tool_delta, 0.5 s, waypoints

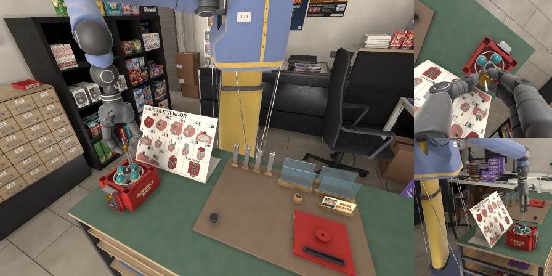R -313 404 573, -1 100 -2, -100 -1 -9, 13, tips 0 -18 176, 15 18 178, -15 18 178. Base. Camera 650, -1 55 84, 100 2 0

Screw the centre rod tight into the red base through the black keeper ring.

R495525518500500499487t500518492i500486495m500484494 B500500500
